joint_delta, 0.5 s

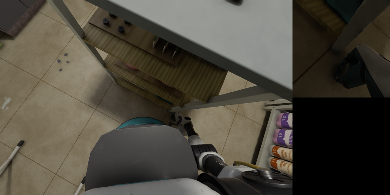R joints 18 14 41 108 -8 -79, 257 -294 16, -8 17 -98, 95 -30 -13, 3, tips 15 33 124, 16 58 126, 7 44 65, -9 41 58, -21 40 52. Torso joints 9. Base. Head -5 50. Camera 295 -9 994, 17 -5 -98, -8 -100 4

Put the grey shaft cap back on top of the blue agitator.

R478478548249519737497t502513496i502487496m500501498r499502498l500501498 B500500500
